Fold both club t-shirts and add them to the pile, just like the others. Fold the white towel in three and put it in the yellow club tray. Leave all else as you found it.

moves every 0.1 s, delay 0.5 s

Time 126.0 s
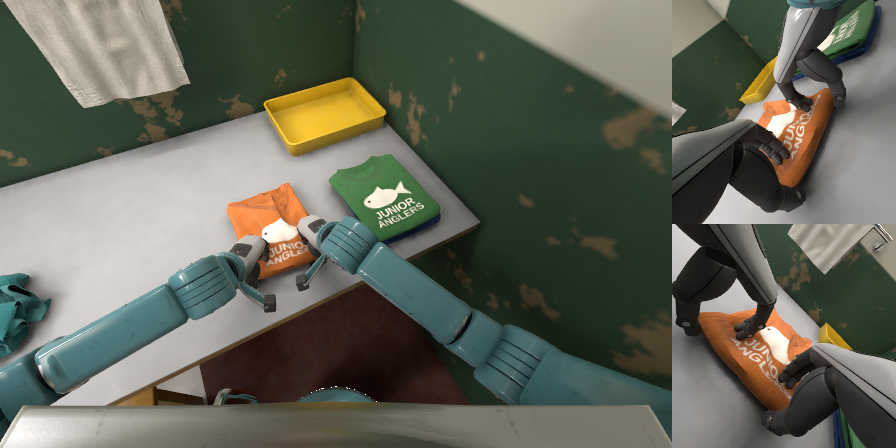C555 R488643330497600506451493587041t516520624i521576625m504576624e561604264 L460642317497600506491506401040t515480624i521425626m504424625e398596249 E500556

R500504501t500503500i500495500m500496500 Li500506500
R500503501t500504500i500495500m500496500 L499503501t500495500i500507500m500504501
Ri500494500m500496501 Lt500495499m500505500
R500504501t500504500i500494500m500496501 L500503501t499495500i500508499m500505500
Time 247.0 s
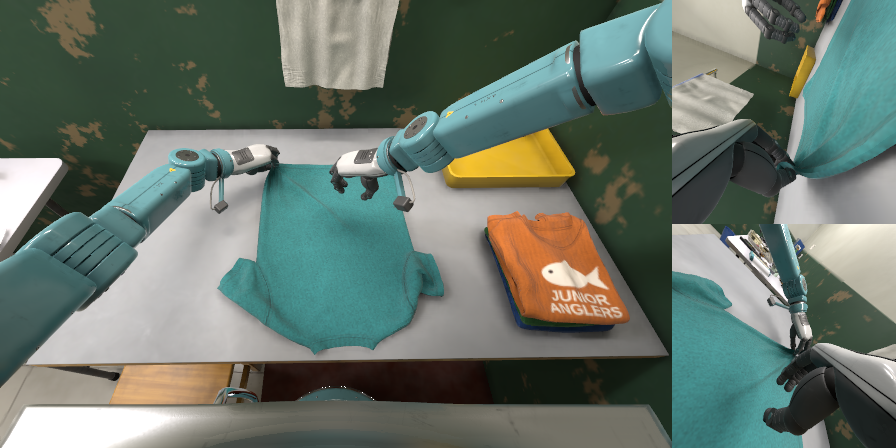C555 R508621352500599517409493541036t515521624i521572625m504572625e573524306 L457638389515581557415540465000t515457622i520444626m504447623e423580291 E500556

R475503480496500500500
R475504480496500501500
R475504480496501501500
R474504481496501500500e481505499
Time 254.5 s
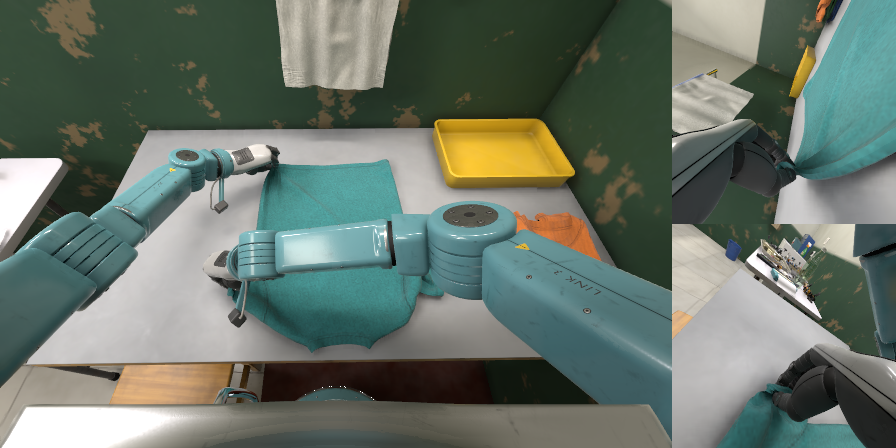C555 R448644309499600500410500544000t515544622i521556625m504554624e540577292 L457638389515581557415540465000t515457622i520444626m504447623e423580291 E500556

L500500500
hold
hold
hold
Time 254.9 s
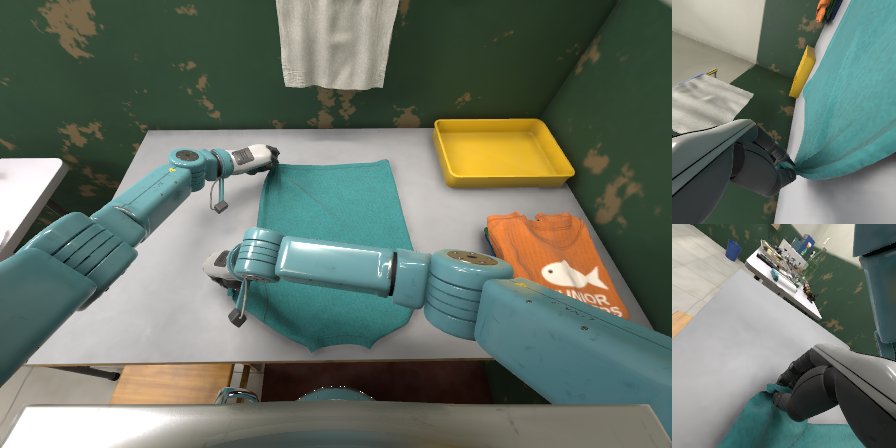C555 R448644309499600500410499544000t515544622i521556625m504554624e541588283 L457638389515581557415540465000t515457622i520444626m504447623e423580291 E500556

R502502501
R503499501e504497505 L500499500
R504495501500499500500e507495509 L501498500
R505490500501498501500e510494511 L502498500500500501500
R507485500501497502500e514491513 L504497500
R509482500500496502500 L505496500500500502500
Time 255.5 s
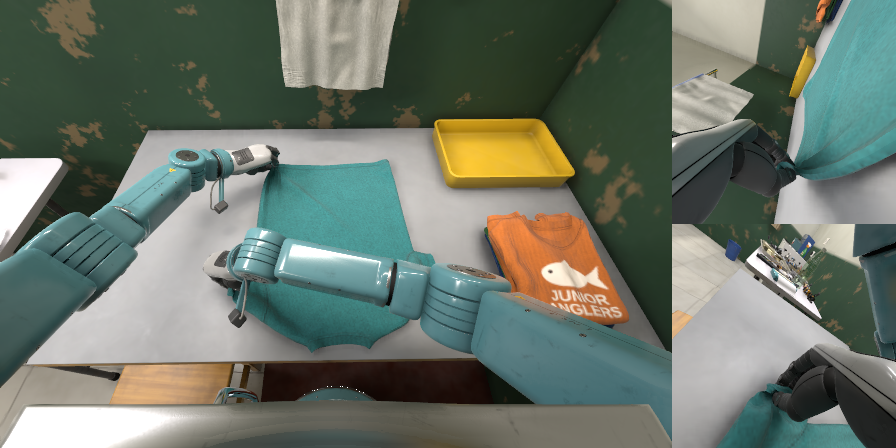C555 R448644309499600500410499544000t515544622i521556625m504554624e540590281 L457638389515581557415540465000t515457622i520444626m504447623e423580291 E500556

R510481500500496502500 L505495501
R512481501501496502500 L505496501500500502500
R514482501501495503500 L506496500500501503500
R515482501501494503500 L507496500500501503500
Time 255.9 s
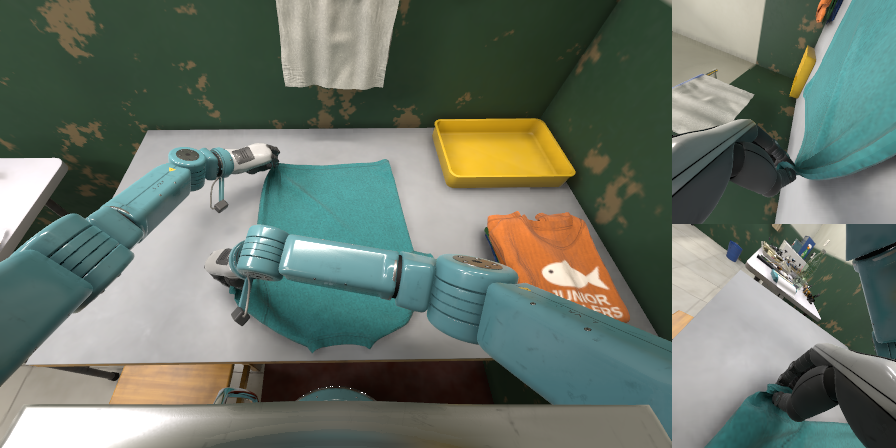C556 R450642309499600501410499543000t515544622i521556625m504554624e543588284 L458637389515581557415540465000t515457622i520444626m504447623e421580290 E500556

R516483501501494504500 L508496500500500503500
R517484501501493504500 L508497500500500503500
R519486501501493504500 L508497500500501503500
R520488501501493504500 L509497501500501504500
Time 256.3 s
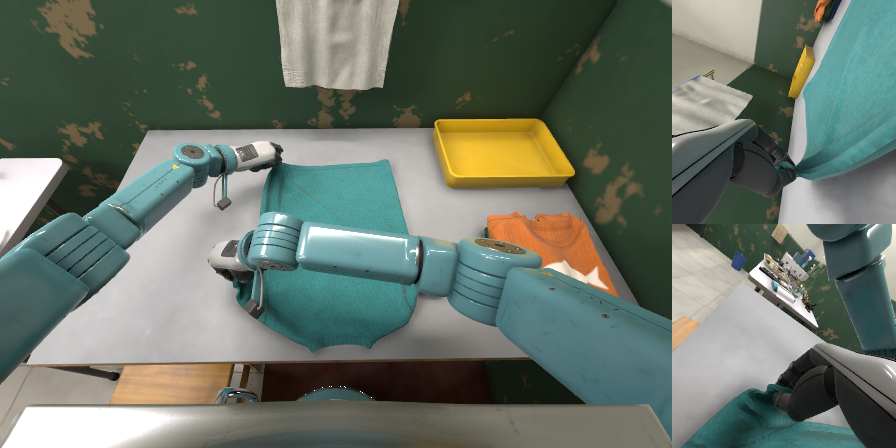C555 R454634309496600502407495538000t515544622i521556625m504554624e550586288 L460635389513581557414538465000t515457622i520444626m504447623e420580290 E500556

R521489501501493504500 L509499501500500504500
R521490502502492504500 L510499501500500504500
R522492502502492504500 L511499500500501504500
R523494501501492505500 L511499500500501504500
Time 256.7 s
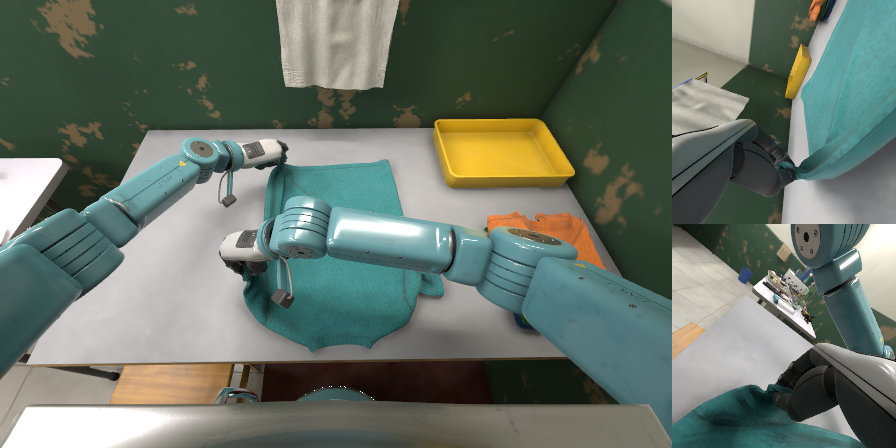C555 R461627310490599503405489529000t515544622i521556625m504554624e560584291 L463634389509582556412533466000t515457622i520444626m504447623e419578291 E500556

R523497501501492505500e527490500 L511500500500500504500
R522500501502491504500 L510500500500500504500
R522502502502491504500 L510501501499501504500
R523503501501492505500 L510502501499501504500
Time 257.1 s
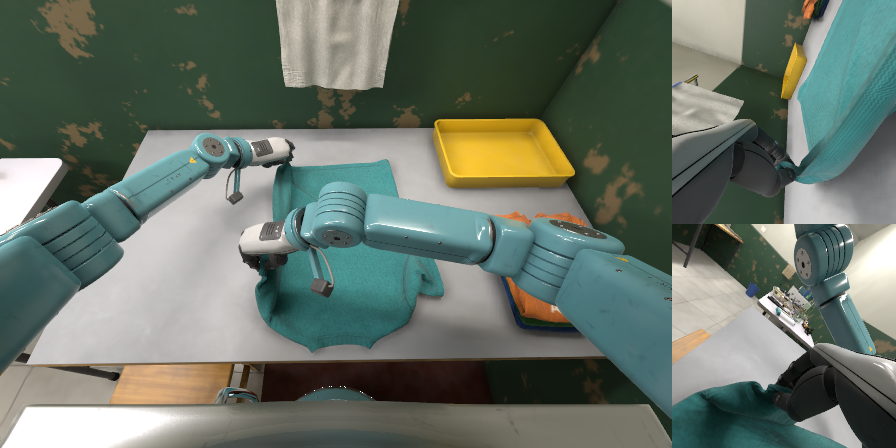C555 R471621310482598505403482516000t515544622i521556625m504554624e575580292 L467633389504582557410528467000t515457622i520444626m504447623e420575293 E500556

R523504502501492505500 L511502500500501504500
R522505502501492504500 L510502500500500505500
R521508502502492504500 L510503501500500504500
R520511501502493504500 L509504501500500504500
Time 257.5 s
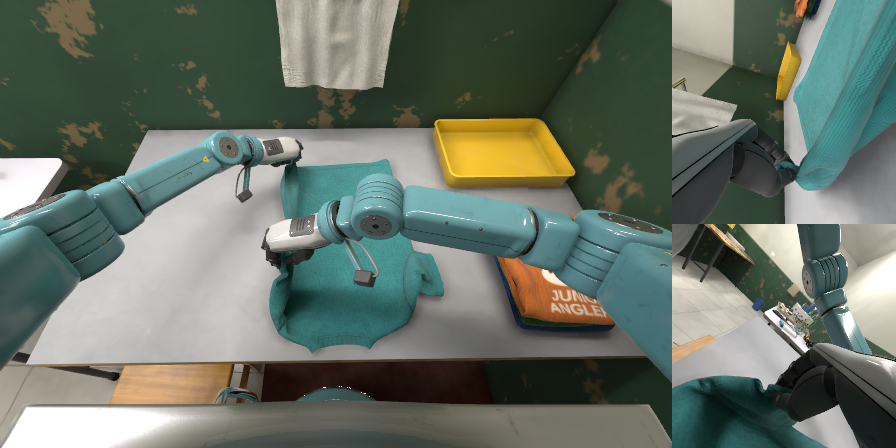C555 R479620311476597505403476505000t516544622i521556625m504554624e583577292 L471633389500582557408523467000t515457622i520444626m504447623e421573295 E500556

R519514501501493504500 L509505500500501504500
R519515501501493504500 L508504501500501504500
R517517501502493504500 L508505500500500503500
R515518501502494503500 L507504500500500502500
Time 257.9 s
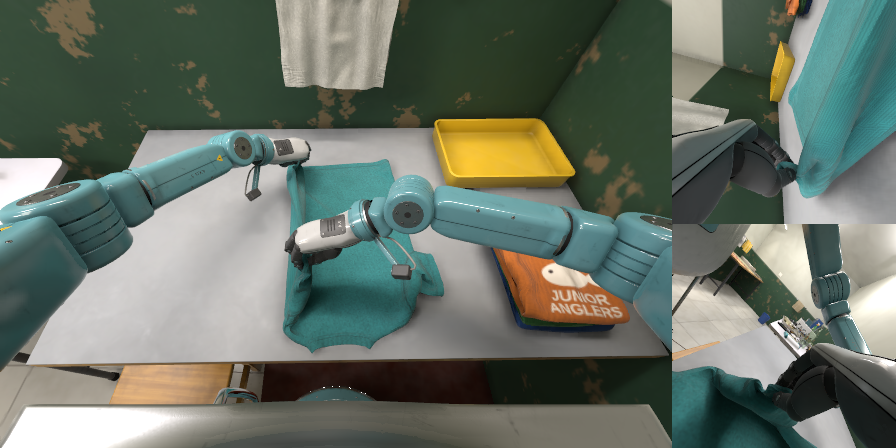C555 R488621311469595503405469493000t516544622i521556625m504554624e592575289 L475634389495583556407517468000t515457622i520444626m504447623e425570297 E500556

R513518501501495502500 L506505500500500502500
R511517501501496502500 L505505500500500502500
R508516500501497502500 L504505500500500502500
R506513500501497501500 L503504500500500502500
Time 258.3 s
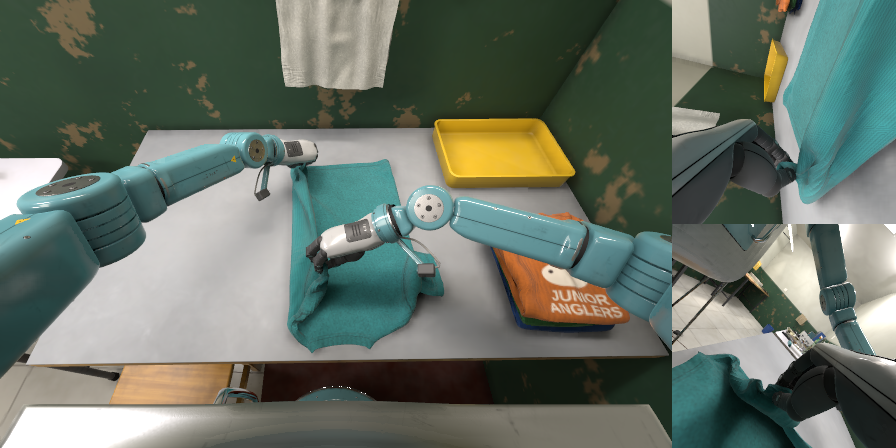C555 R497627312462593502409463483000t516544622i521556625m504554624e597579283 L479635390491582556406511469000t515457622i520444626m504447623e430570299 E500556

R504509500 L501503500
R502506501500499500500 L501501500
hold
hold
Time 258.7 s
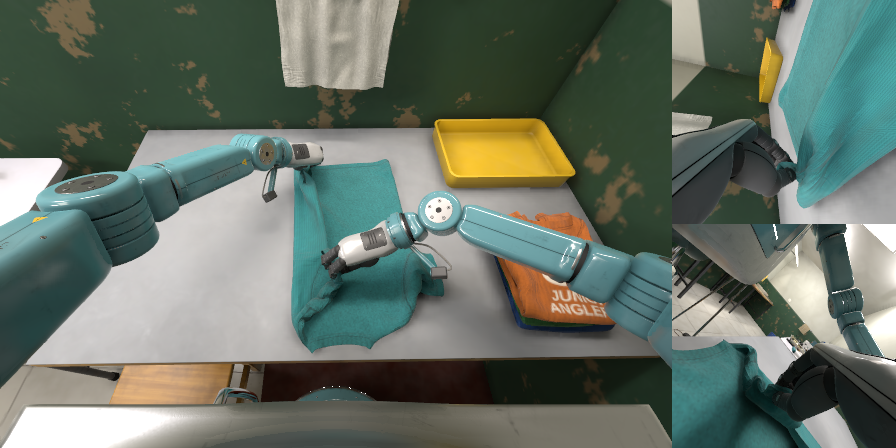C556 R502634312458591500412460475000t516544622i521556625m504554624e597583279 L482637390489582556405508469000t515457622i520444626m504447623e434570299 E500556

R500500500
hold
hold
hold
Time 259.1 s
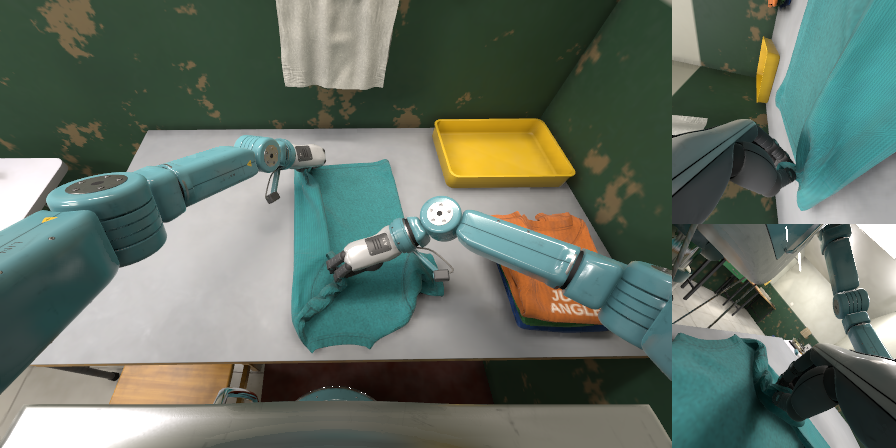C555 R504639312457590500413459472000t516544622i521556625m504554624e596585278 L482639390487582556405507469000t515457622i520444626m504447623e436570299 E500556

Rt501509496i499489495m501500499 Lt502489495i501511495m500499499
Rt500492501i500504499m500510501 Lt500507501i501496499m500489502
Rt499479503i500514500m500513501 Lt500520502i501486500m500487501
Rt500477503i500516500m500515501 Lt499523503i500484500m500485502
Rm500511501 Lm500488500
Rt500493500i500505500 Lt500508501m500493501
Lt500502500i500499500m500497500
hold
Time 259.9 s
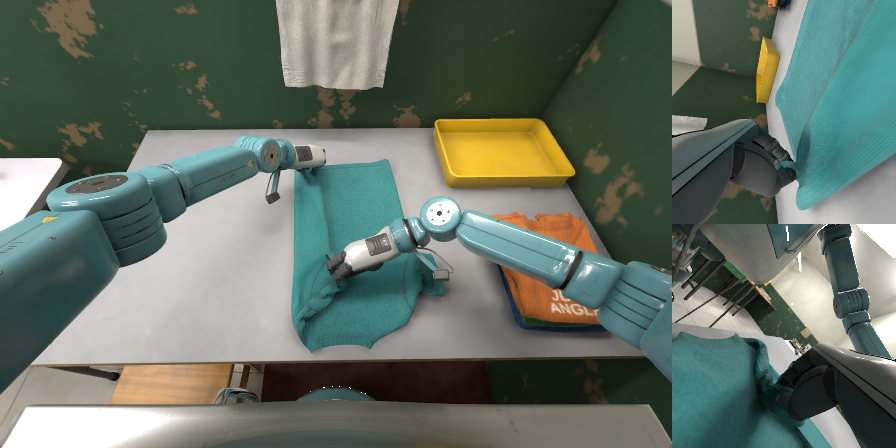C555 R504639312457590500413459472000t516543622i521557625m504556624e596585278 L482639390487582556405507469000t516457622i521443626m504445623e436570299 E500556

hold
hold
hold
hold
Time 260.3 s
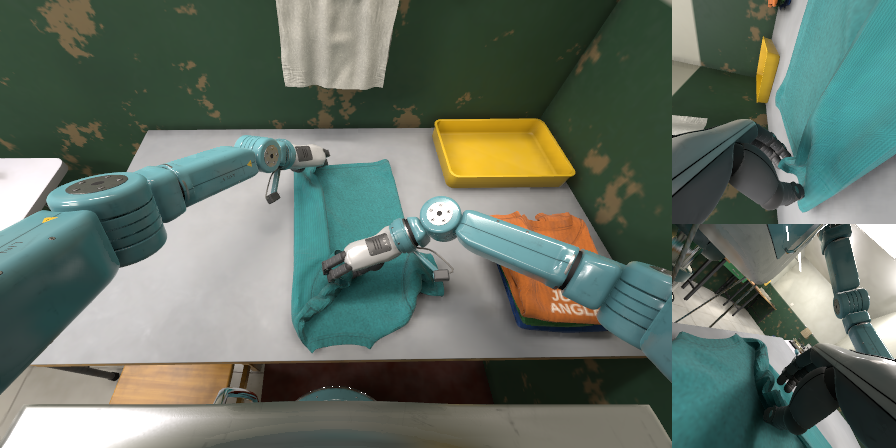C555 R504639312457590500413459472036t515522624i521572625m504571625e596585278 L482639390487582556405507469035t515479625i521428626m504428625e436570299 E500556

R499499500
L499500500
R499499500 L499499500
R499499500 L499499500
R499499500 L499499500
R499499500
R499499500 L499500500
R499500500500500499500
